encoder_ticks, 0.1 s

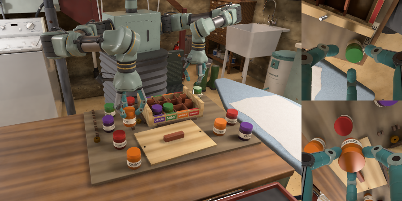R joints 97 44 -89 84 -127 119 66, 557 -299 156, 0 -1 -100, -40 92 -1, 39, tips 0 -27 146, 24 14 146, -23 13 146. L joints 104 34 -101 119 -112 98 -91, 423 128 128, 1 0 -100, -81 -59 -1, 50, tips 0 33 146, 28 -17 146, -28 -16 146. Torso joints 382. Base. Camera 1157 -578 549, -75 46 -47, 53 85 -1
3150,2553,1040,3004,606,3405,2798,39,0,-27,146,24,14,146,-23,13,146,3236,2440,900,3401,776,3165,1013,50,0,33,146,28,-17,146,-28,-16,146,382,0,0,2048

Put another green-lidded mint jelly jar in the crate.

3142,2499,1053,3066,620,3396,2800,24,0,-17,142,11,5,140,-11,7,141,3211,2489,875,3434,749,3143,1010,50,0,32,146,28,-16,146,-28,-16,146,382,0,0,2048
